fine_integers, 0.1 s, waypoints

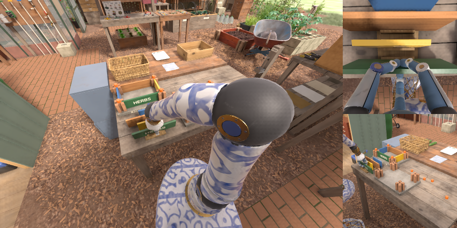R 397 218 73, 35 11 -93, -19 -96 -18, 7, tips 0 -6 146, 6 4 146, -18 11 147. Base. Camera 17 146 642, 64 -5 -77, -7 -100 0
39741,21797,7334,-29290,3366,-5205,701,0,-625,14591,586,370,14563,-1831,1097,14676,0,0,0

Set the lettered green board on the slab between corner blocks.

39635,21819,7316,-29429,3374,-5124,0,0,169,14154,-402,-184,13923,-556,320,14079,-11,29,-3
